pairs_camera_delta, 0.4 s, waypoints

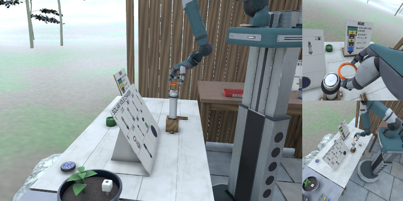R 130 -100 1262, -31 95 -4, -70 -21 68, 33, tips 16 13 125, 15 80 126, 6 43 69. Base. Camera 561, 1 -95 -31

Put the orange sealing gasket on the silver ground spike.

position x=-4 y=+16 z=-42 rotation rx=+0.0 ry=-7.0 rz=-0.2 grip=-15 thumb thumb_x=+0 thumb_y=+4 thumb_z=+0 index index_x=-1 index_y=-3 index_z=+0 middle middle_x=+0 middle_y=+0 middle_z=+0 | base forward=+0 left=+0 turn_left=+0.0
